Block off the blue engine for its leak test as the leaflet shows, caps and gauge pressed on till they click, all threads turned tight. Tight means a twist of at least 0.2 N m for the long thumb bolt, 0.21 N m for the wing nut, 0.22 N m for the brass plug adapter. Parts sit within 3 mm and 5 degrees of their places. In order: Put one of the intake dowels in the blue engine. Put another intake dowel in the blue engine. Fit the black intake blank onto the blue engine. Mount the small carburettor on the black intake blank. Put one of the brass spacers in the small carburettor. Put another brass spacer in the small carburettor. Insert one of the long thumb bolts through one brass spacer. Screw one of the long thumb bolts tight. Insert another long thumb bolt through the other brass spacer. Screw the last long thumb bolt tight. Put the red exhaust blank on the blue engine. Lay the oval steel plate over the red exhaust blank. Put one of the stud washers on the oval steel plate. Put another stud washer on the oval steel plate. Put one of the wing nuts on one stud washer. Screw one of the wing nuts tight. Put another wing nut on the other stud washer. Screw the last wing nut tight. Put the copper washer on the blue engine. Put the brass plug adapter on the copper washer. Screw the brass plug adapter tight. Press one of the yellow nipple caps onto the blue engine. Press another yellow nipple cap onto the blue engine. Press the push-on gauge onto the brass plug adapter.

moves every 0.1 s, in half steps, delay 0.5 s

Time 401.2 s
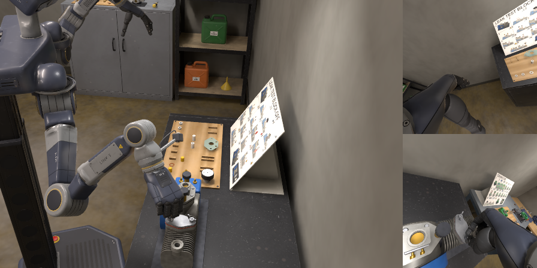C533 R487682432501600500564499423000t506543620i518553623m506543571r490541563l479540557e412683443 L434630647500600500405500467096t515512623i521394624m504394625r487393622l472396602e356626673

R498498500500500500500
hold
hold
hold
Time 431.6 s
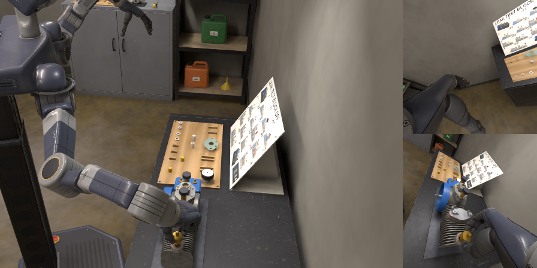C533 R493681413500600502557498582021t516526624i524562625m506561625r490543556l478542551e420650430 L434630647500600500405500467096t515512623i521394624m504394625r487393622l472396602e357626673

hold
R502498502
R502498502500498498500
R502498502
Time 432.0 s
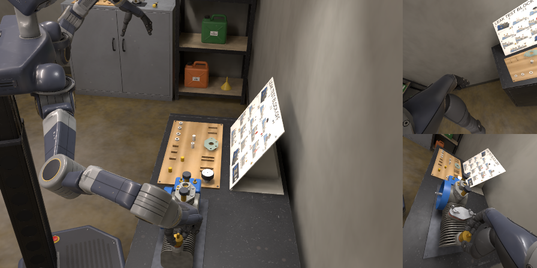C533 R493683414500600500557500582021t516525624i523562625m506560625r490543556l478542551e420651430 L434629647500600500405500467096t515512623i521394624m504394625r487393622l472396602e357626673

hold
hold
R502500502
R504500501t498515496m500497499
R504502501
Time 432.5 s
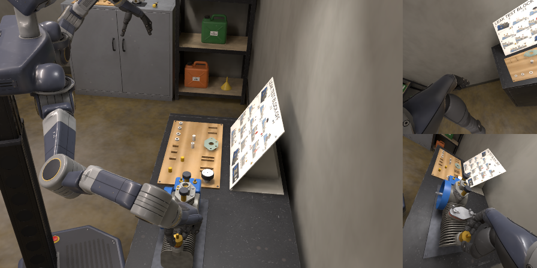C533 R493683414500600500556500583021t516525624i523561625m506560625r490543556l478542551e420651430 L434629647500600500405500467096t515512623i521394624m504394625r487393622l472396602e357626673

hold
R504504501
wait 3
R504504501500500500500
hold
hold
Rt497515496i499494498m500498499
hold
hold
R502496500
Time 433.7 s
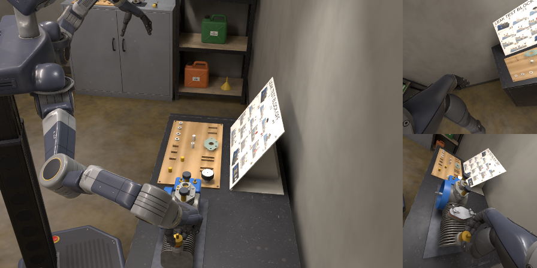C533 R493683414500600500556500583021t516525624i523561625m506560625r490543556l478542551e421651430 L433630647500600500405500467096t515512623i521394624m504394625r487393622l472396602e357626673

R504494501
R506496501
R509496502
hold
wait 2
